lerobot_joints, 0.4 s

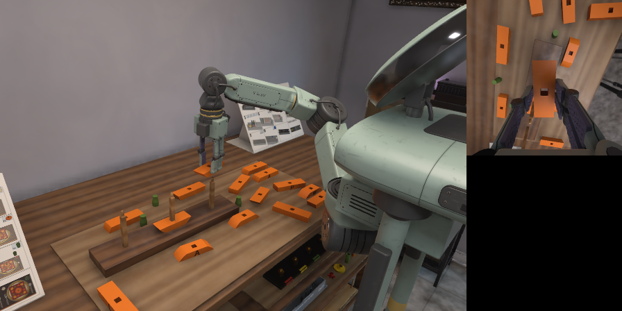R joints 50 117 -69 101 -58 103 138, 651 66 209, 0 1 -100, -98 -21 0, 37. Torso joints 589. Base. Camera -35 686 654, 63 -66 -41, -71 -71 6
{"j1.pos": 50.2, "j2.pos": 117.4, "j3.pos": -68.6, "j4.pos": 101.2, "j5.pos": -58.0, "j6.pos": 103.0, "j7.pos": 137.7, "grip.pos": 31, "t1.pos": 589.5, "forward.pos": 0.0, "left.pos": 0.0, "turn_left.pos": 0.0}

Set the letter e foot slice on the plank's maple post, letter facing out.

{"j1.pos": 53.6, "j2.pos": 117.5, "j3.pos": -71.9, "j4.pos": 103.0, "j5.pos": -58.6, "j6.pos": 99.5, "j7.pos": 148.4, "grip.pos": 24, "t1.pos": 589.6, "forward.pos": 0.0, "left.pos": 0.0, "turn_left.pos": 0.0}
